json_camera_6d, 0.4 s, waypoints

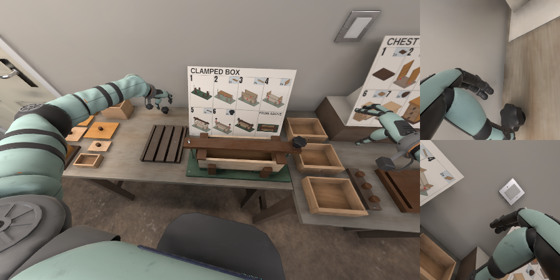R 452 -41 423, 6 0 100, 4 -100 0, 81, tips 13 -10 103, 18 89 104, 3 90 105. L -240 -185 736, -16 41 90, -73 57 -39, 58, tips 13 -4 105, 17 -74 106, 3 -75 106. Base. Head 12 48. Camera 549, -2 -58 -81
{"right": {"position": [0.452, -0.041, 0.423], "rotation": [-0.997, -0.043, 0.058, 0.043, -0.999, 0.002], "gripper": 0.081, "thumb": [0.013, -0.010, 0.103], "index": [0.018, 0.089, 0.104], "middle": [0.003, 0.090, 0.105]}, "left": {"position": [-0.240, -0.185, 0.736], "rotation": [0.666, 0.717, -0.205, -0.728, 0.566, -0.386], "gripper": 0.058, "thumb": [0.013, -0.004, 0.105], "index": [0.017, -0.074, 0.106], "middle": [0.003, -0.075, 0.106]}, "base": [0.000, 0.000, 0.000], "head": [0.210, 0.838]}

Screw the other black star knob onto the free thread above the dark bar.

{"right": {"position": [0.452, -0.041, 0.423], "rotation": [-0.997, -0.043, 0.058, 0.043, -0.999, 0.002], "gripper": 0.081, "thumb": [0.013, -0.010, 0.103], "index": [0.018, 0.089, 0.104], "middle": [0.003, 0.090, 0.105]}, "left": {"position": [-0.248, -0.170, 0.770], "rotation": [0.666, 0.718, -0.202, -0.729, 0.568, -0.383], "gripper": 0.048, "thumb": [0.012, -0.009, 0.105], "index": [0.017, -0.069, 0.106], "middle": [0.003, -0.067, 0.106]}, "base": [0.000, 0.000, 0.000], "head": [0.210, 0.838]}
